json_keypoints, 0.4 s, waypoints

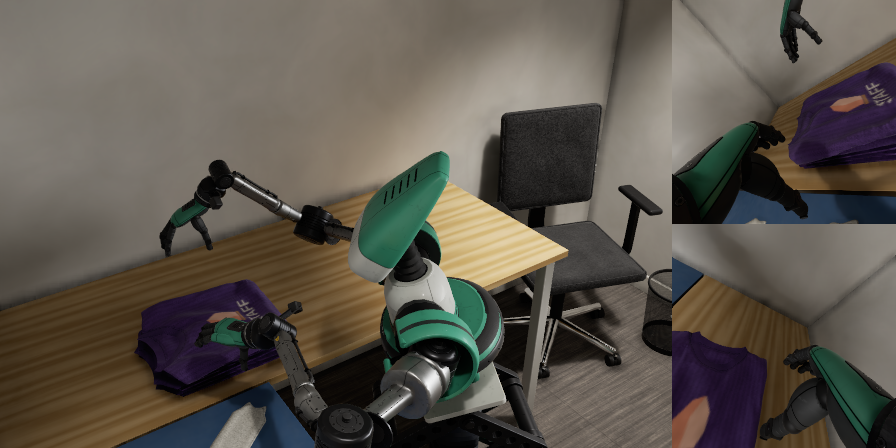R 632 -287 266, 2 0 -100, 99 12 2, 93, tips 16 -5 125, 21 102 125, 4 103 125, -13 103 122, -28 102 104. L 519 24 170, 31 -21 -93, -75 55 -37, 93, tips 15 7 124, 21 -99 126, 4 -102 125, -13 -103 122, -28 -102 104. Base. Camera 298 1257 1209, -3 -86 -50, -100 6 -4
{"right": {"points": [629.7, -286.9, 386.2, 575.7, -294.0, 265.3, 687.5, -280.4, 267.1], "thumb": [15.9, -5.4, 124.6], "index": [20.9, 101.6, 124.9], "middle": [4.3, 102.9, 125.3], "ring": [-12.8, 102.9, 122.0], "little": [-28.1, 102.1, 103.5]}, "left": {"points": [481.9, 48.4, 281.0, 476.9, 54.3, 148.7, 561.4, -7.1, 190.7], "thumb": [15.1, 7.1, 124.3], "index": [21.3, -98.6, 125.6], "middle": [3.9, -102.5, 125.5], "ring": [-12.9, -103.2, 121.9], "little": [-28.3, -102.0, 103.5]}, "base": [0.0, 0.0, 0.000]}

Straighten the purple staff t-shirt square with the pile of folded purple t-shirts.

{"right": {"points": [649.4, -296.8, 375.5, 606.7, -305.9, 254.8, 696.3, -288.4, 256.3], "thumb": [15.3, 5.0, 124.5], "index": [20.9, 90.0, 125.5], "middle": [3.9, 91.8, 125.3], "ring": [-12.7, 90.4, 121.8], "little": [-27.8, 92.6, 108.3]}, "left": {"points": [485.2, 42.3, 274.4, 481.0, 51.2, 146.2, 547.2, -6.8, 173.1], "thumb": [15.2, -3.8, 124.5], "index": [21.3, -89.5, 125.3], "middle": [3.9, -91.8, 124.9], "ring": [-12.9, -91.0, 121.8], "little": [-27.2, -91.3, 108.8]}, "base": [0.0, 0.1, 0.000]}
